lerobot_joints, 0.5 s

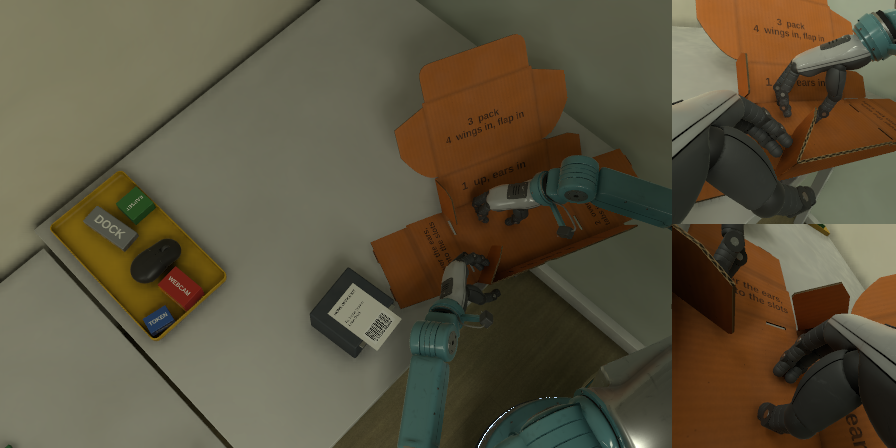R joints 56 11 -56 84 43 -65 -1, 537 34 777, 1 1 -100, 58 82 1, 33, tips 15 24 123, 21 70 125, 5 74 125. L joints 4 40 -18 121 60 -40 37, 423 118 802, -5 -80 -60, -100 7 0, 47, tips 15 -16 124, 21 -78 126, 4 -77 125. Torso joints 237. Base. Camera 74 564 2180, 38 -14 -92, -38 -93 -1
{"right_j1.pos": 55.5, "right_j2.pos": 10.8, "right_j3.pos": -55.8, "right_j4.pos": 84.2, "right_j5.pos": 42.7, "right_j6.pos": -64.7, "right_j7.pos": -1.0, "right_grip.pos": 34, "right_thumb_x.pos": 15.0, "right_thumb_y.pos": 24.2, "right_thumb_z.pos": 123.2, "right_index_x.pos": 20.7, "right_index_y.pos": 70.4, "right_index_z.pos": 124.8, "right_middle_x.pos": 4.6, "right_middle_y.pos": 73.7, "right_middle_z.pos": 124.8, "left_j1.pos": 4.2, "left_j2.pos": 39.7, "left_j3.pos": -18.3, "left_j4.pos": 120.8, "left_j5.pos": 59.8, "left_j6.pos": -39.9, "left_j7.pos": 36.9, "left_grip.pos": 49, "left_thumb_x.pos": 15.5, "left_thumb_y.pos": -16.1, "left_thumb_z.pos": 124.3, "left_index_x.pos": 20.8, "left_index_y.pos": -78.1, "left_index_z.pos": 125.5, "left_middle_x.pos": 4.1, "left_middle_y.pos": -77.4, "left_middle_z.pos": 125.5, "t1.pos": 236.5, "forward.pos": 0.0, "left.pos": 0.0, "turn_left.pos": 0.0}

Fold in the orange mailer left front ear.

{"right_j1.pos": 54.7, "right_j2.pos": 10.9, "right_j3.pos": -56.2, "right_j4.pos": 83.2, "right_j5.pos": 42.6, "right_j6.pos": -63.7, "right_j7.pos": -1.7, "right_grip.pos": 40, "right_thumb_x.pos": 15.1, "right_thumb_y.pos": 20.0, "right_thumb_z.pos": 124.2, "right_index_x.pos": 20.9, "right_index_y.pos": 73.2, "right_index_z.pos": 125.3, "right_middle_x.pos": 4.6, "right_middle_y.pos": 73.6, "right_middle_z.pos": 125.6, "left_j1.pos": 5.4, "left_j2.pos": 34.3, "left_j3.pos": -20.9, "left_j4.pos": 122.5, "left_j5.pos": 50.6, "left_j6.pos": -43.5, "left_j7.pos": 41.7, "left_grip.pos": 30, "left_thumb_x.pos": 15.5, "left_thumb_y.pos": -29.5, "left_thumb_z.pos": 124.4, "left_index_x.pos": 20.9, "left_index_y.pos": -76.7, "left_index_z.pos": 125.5, "left_middle_x.pos": 4.0, "left_middle_y.pos": -70.7, "left_middle_z.pos": 125.2, "t1.pos": 235.9, "forward.pos": 0.1, "left.pos": 0.0, "turn_left.pos": 0.0}
